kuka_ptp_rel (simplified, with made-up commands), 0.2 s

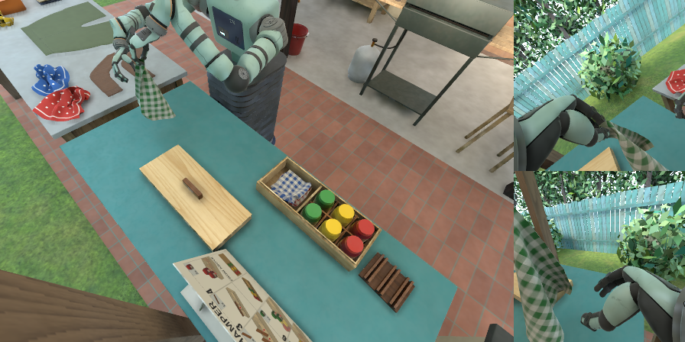R joints 54 55 -33 106 86 -57 79, 565 -103 1006, -4 75 -66, 100 6 0, 39, tips 13 13 104, 18 65 105, 3 65 105. L joints 85 36 -30 100 91 -127 106, 570 59 1152, 14 -21 -97, -99 0 -14, 0, tips 13 -35 104, 19 -45 105, 3 -40 104. Torso joints 220. Base. Camera 883 836 1646, -44 -33 -83, -68 73 7

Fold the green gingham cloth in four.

R: GRIP(39.3)
